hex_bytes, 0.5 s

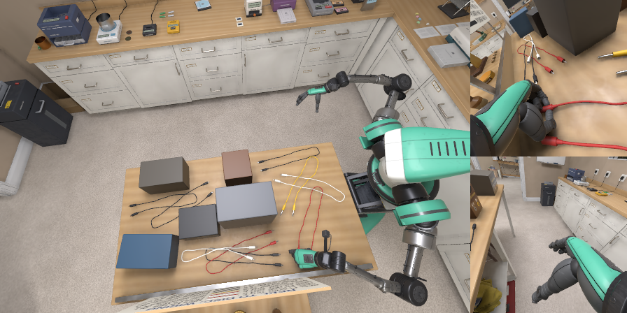R 368 1004 780, -23 88 -42, -88 -1 47, 96, tips 15 -12 123, 21 106 124, 4 106 125, -13 107 122, -28 104 102. L 242 1109 19, 1 98 18, 100 -2 6, 1, tips 18 -34 105, 19 -56 106, 6 -44 72, -10 -40 65, -21 -39 58. Base. Camera 1110, -5 90 43, 100 5 0

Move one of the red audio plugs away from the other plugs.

8008008008008008000008008008008008008008008008008008008008008008008057FE7E4800800800FFF8037E27F480181B7FC8017FE7C18027FF7D58047FF7D9800800800
